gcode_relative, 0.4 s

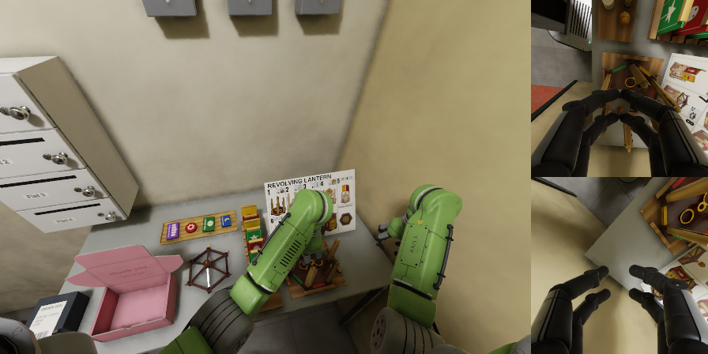R 459 -411 226, 13 -7 -99, 49 87 0, 26, tips 18 -21 146, 18 21 147, -18 21 147, -18 -21 147. L 425 -125 218, 3 -8 -100, 95 33 0, 0, tips 19 8 146, 18 -8 146, -18 -7 147, -18 8 146. Base. Camera 116 0 833, 74 2 -67, 2 -100 0

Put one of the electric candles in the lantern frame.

T1 G91 G1 X0.2 Y-0.4 Z-0.2 A0.0 B0.0 C0.0 S26.1
T2 G91 G1 X50.4 Y-67.9 Z-0.7 A-0.1 B0.4 C-4.0 S0.9
T2 M100 (middle) 0.0 -1.1 -1.2
T2 M100 (ring) 0.0 1.2 1.1
